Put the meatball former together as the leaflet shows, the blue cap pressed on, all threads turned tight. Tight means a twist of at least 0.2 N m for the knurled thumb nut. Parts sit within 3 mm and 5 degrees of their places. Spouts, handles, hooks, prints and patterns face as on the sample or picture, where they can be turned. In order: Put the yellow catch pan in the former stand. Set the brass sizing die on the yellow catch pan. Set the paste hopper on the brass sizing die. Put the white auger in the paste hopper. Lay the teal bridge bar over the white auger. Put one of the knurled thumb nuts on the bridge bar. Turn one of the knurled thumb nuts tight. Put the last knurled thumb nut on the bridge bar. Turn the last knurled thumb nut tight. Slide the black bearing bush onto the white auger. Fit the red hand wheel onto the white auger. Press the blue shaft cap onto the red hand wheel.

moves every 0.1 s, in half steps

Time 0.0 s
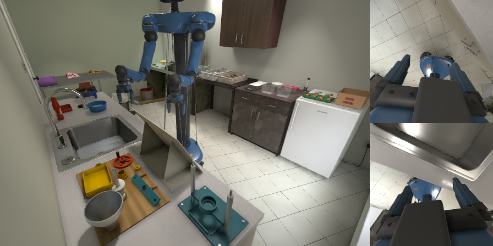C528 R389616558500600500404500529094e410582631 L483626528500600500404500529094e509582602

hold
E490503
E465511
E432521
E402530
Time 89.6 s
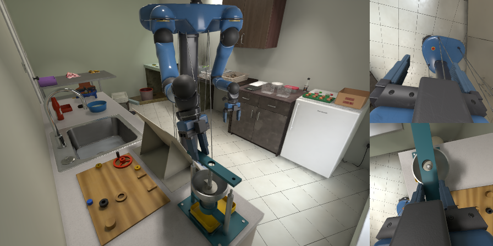C528 R512594366522593472422500437035e483560458 L580643527502600490404500471094e561586611

R498534501501500497500
R498532501
R498524501
R501518502
R501514502
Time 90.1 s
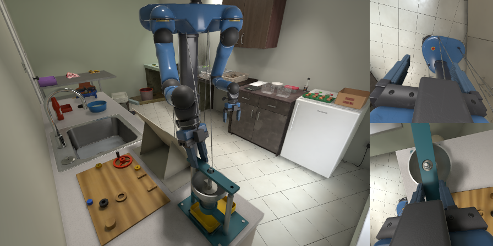C528 R511601366523593472422501437035e483562459 L580643527503600490404500471094e561586611

R501514502
R500518500
R500520500
R498518501
R498516501
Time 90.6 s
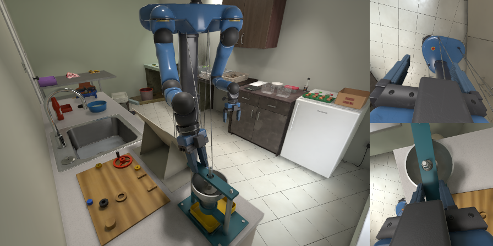C528 R511607366523593472422501437035e483563460 L580643527503600490404500471094e561586611

hold
hold
R500502500500500500514
hold
hold
hold
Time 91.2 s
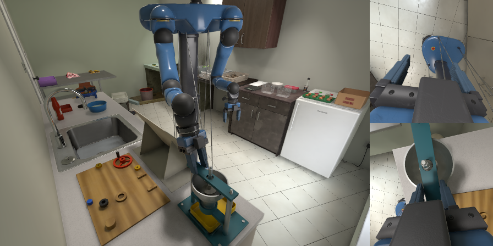C528 R511608366523593472422501437045e483563460 L580643527502599490404500471094e561586611

hold
hold
hold
R501498502
hold
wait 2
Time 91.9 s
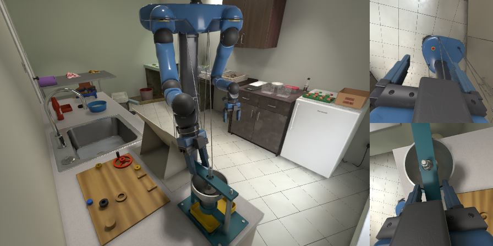C528 R511608366523593472422501437049e483564460 L580643527502599490404500471094e561586611

R497484504
R495466504
R493454508
R492452511500500500497
R485464510
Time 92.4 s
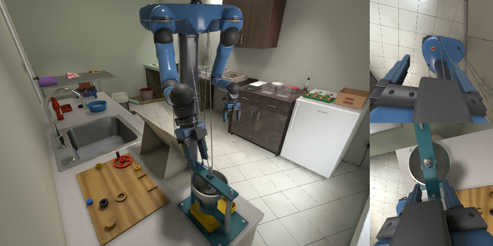C528 R510599368523593472422501437049e482564460 L580643527502600490404500471094e561586611

R476480510499502498500
R458490514496504497500
R438494519493506495500
R420494528492506493500
R409494536490508494500
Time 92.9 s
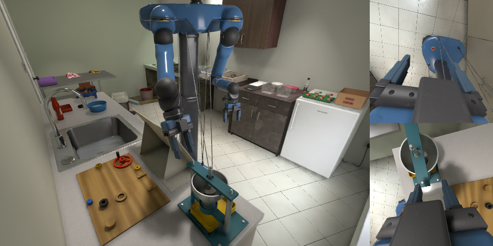C528 R496596372525591467419501441046e475572466 L580643527502600490404500471094e561586611

R406496540490508494500
R406496544490508494500
R409496547490508494500
R411498550490510494500
R414498556490510494500
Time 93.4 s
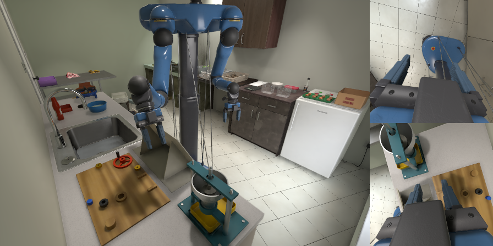C528 R470594385528585455415500448046e462584480 L580643527502600490404500471094e561586611

R416500561491510495500
R420502564493510495500
R422504567493510495500
R424508568492510497500
R425514570492510497500
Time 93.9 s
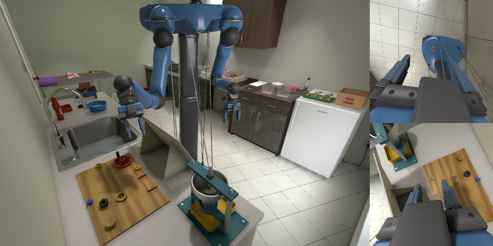C528 R448595403527580446410500456046e456592497 L580643527502600490404500471094e561586611

R426520567494510496500
R425524566495510498500
R424532562495510498500
R424542558495512498500
R424550549497512499500
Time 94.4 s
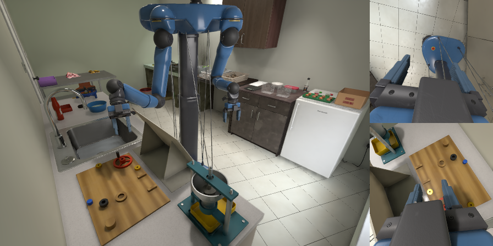C528 R427603421523575438406500466046e455597514 L580643527502599490404500471094e561586611

R422558541497510499500
R421564530497510499500
R422568523498512501500
R423570516498512501500
R426574512498510501500
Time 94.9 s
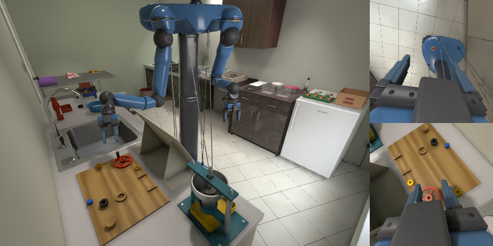C528 R405621429517573434403500475046e454598519 L580643527502599490404500471094e561586611

R428574507500510500500
R430574503500510500500
R437566500499508503500
R448556499501508502500
R463540498
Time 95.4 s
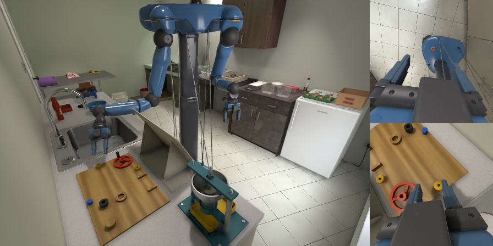C528 R388640430512573433401500483046e446596516 L580642527502599490404500471094e561586611

R477526498501504502500
R490512498
hold
hold
R502500499
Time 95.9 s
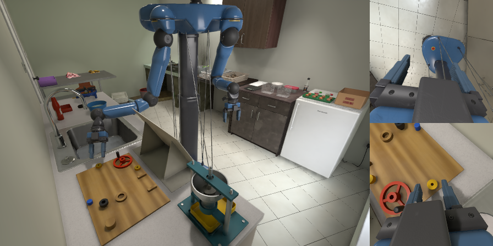C528 R384644430510573433401500484046e444595515 L580643527502599490404500471094e561586611

R502502499
R502512495
R501522488499500498500
R503532483
R504538480
